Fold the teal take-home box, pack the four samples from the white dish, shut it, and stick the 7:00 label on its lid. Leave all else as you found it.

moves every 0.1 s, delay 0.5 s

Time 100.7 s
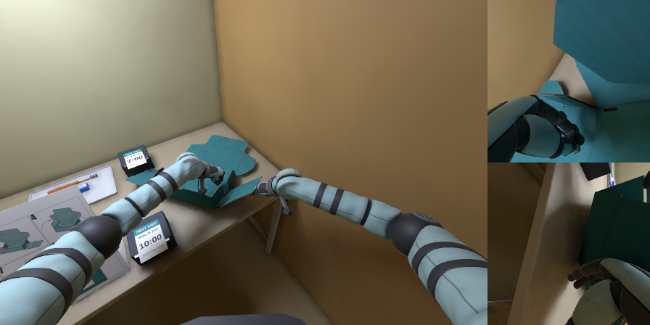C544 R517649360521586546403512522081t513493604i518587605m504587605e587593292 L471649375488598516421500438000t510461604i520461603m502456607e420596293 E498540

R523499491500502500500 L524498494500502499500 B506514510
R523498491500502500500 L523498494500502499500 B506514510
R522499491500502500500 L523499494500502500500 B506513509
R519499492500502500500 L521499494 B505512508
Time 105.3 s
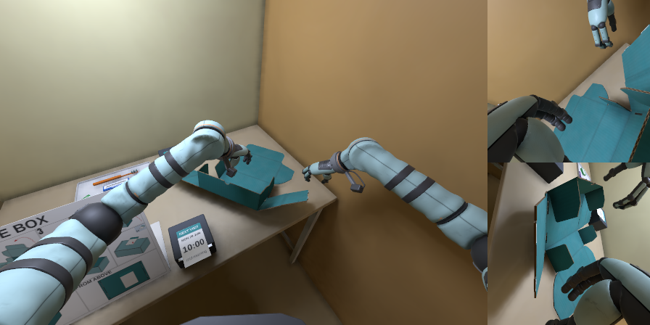C544 R554625362516597518408508537035t513515605i518563605m504563605e602584287 L490608354498599510440507420062t512498605i518423605m503422606e416592293 E498540

R474518502 L500499498
R492506499501500500500
hold
hold
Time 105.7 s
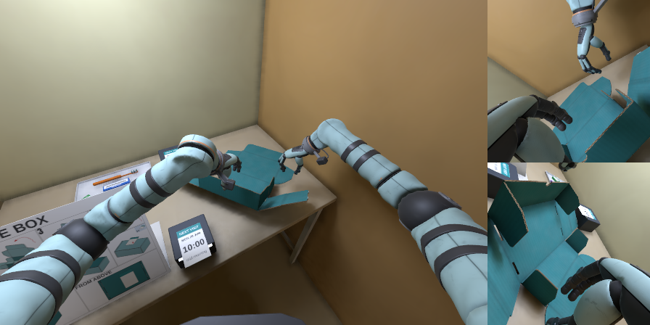C544 R534627374501599488411506545033t513516605i518562605m504563605e577581303 L486606345504600507456508411062t512498605i518424605m504423606e414595291 E498540

hold
hold
hold
R499498499 L499499499
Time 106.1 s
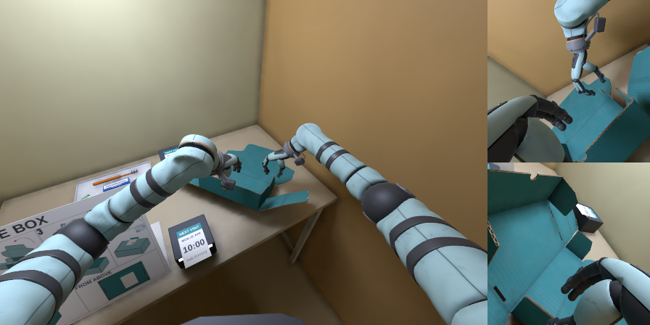C544 R525634375499599485411506546034t513516605i518562605m504563605e570582304 L486606344503600507456508411062t512498605i518424605m504423606e414595291 E498540

hold
hold
hold
R500510498t500506500i500495500m500495500
